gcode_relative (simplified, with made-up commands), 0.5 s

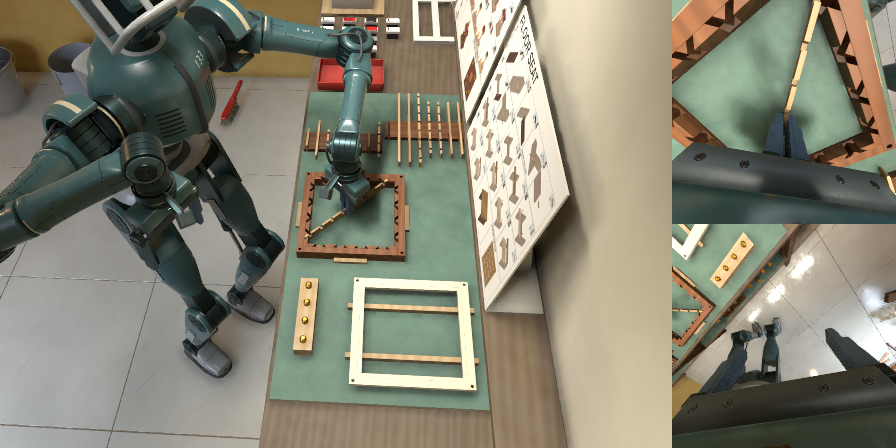R 360 -298 1188, 0 0 -100, 0 -100 0, 110. L 448 137 890, 1 1 -100, -96 26 0, 5. Base. Camera 972 -673 2057, -35 51 -79, 84 55 -2

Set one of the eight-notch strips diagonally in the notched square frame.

T2 G91 G1 X0.5 Y0.5 Z0.5 A-0.1 B0.1 C0.0 S18.1
